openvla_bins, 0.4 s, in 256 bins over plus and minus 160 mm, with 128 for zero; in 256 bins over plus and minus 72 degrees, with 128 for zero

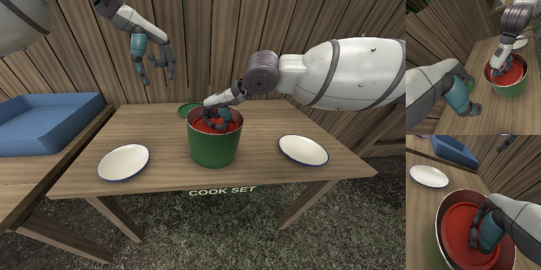R 43 -31 535, -1 75 66, -76 -44 48, 6, tips 24 37 133, 27 71 136, 9 56 79. L -141 -186 430, -1 77 64, -73 43 -54, 40, tips 21 -16 153, 22 -99 155, 9 -54 93. Base. Head -4 39. Camera 438, 0 -77 -63

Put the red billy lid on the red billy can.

128 129 129 128 128 128 0 128 128 128 128 128 128 128 128 128 128 128 128 128 128 128 86 128 128 128 128 128 128 128 128 128 128 128 128 128 128
